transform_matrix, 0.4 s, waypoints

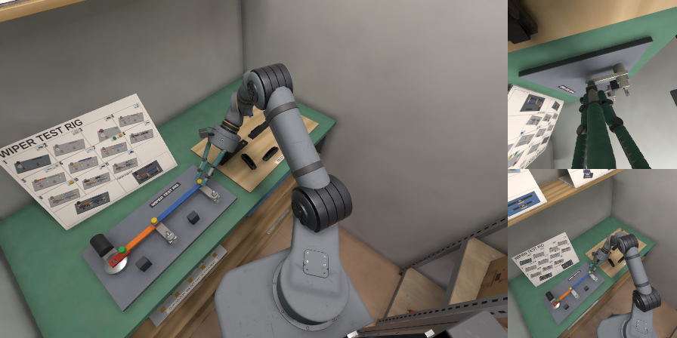R 507 153 67, -36 65 -67, -60 -71 -36, 21. Camera 10 143 731, 57 -21 -79, -35 -94 0
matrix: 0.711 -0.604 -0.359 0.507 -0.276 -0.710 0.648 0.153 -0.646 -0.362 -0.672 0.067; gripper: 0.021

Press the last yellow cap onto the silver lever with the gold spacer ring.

matrix: 0.706 -0.608 -0.362 0.507 -0.275 -0.707 0.651 0.153 -0.652 -0.361 -0.667 0.064; gripper: 0.000
